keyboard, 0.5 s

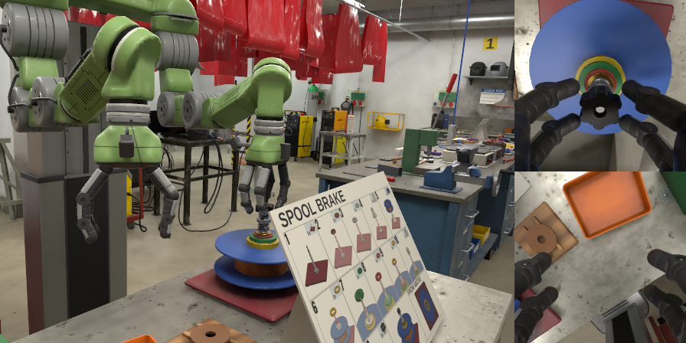R -176 201 588, 3 100 -9, -96 0 -28, 84, tips 18 -50 147, 18 50 147, -18 50 147, -18 -50 147. L 26 226 842, 0 100 0, 54 0 84, 36, tips 18 26 146, 18 -26 146, -18 -26 147, -18 26 147. Base. Camera 1254, 1 18 98, 100 -5 0

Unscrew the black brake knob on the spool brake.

L> e60 x1
